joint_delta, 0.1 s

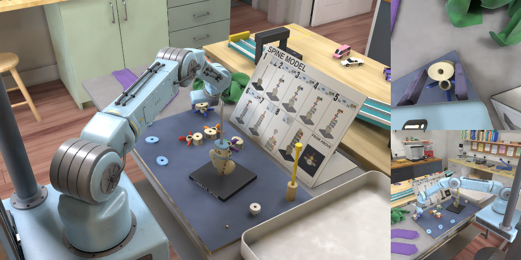R joints -36 78 -2 50 30 39 101, 645 491 38, 14 50 -86, 96 -26 0, 57. Torso joints 573. Base. Camera -49 -666 871, 39 72 -58, 87 -49 -2

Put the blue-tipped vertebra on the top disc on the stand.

R501509502494502495498500 B500500500
